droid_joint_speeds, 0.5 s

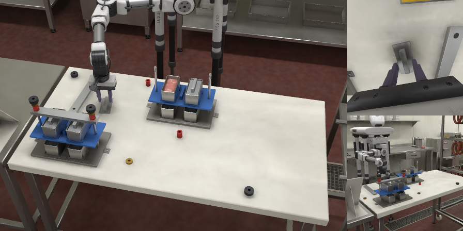R joints 73 92 -96 92 -88 85 9, 730 -251 842, 0 0 -100, 17 -99 0, 36. Torso joints 607. Base. Camera 2085 381 2140, -70 -17 -69, -22 98 -1

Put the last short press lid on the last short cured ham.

[0.00, -0.04, -0.05, -0.01, -0.04, -0.05, 0.00, 0.67, 0.000, 0.000, 0.000, 0.000]
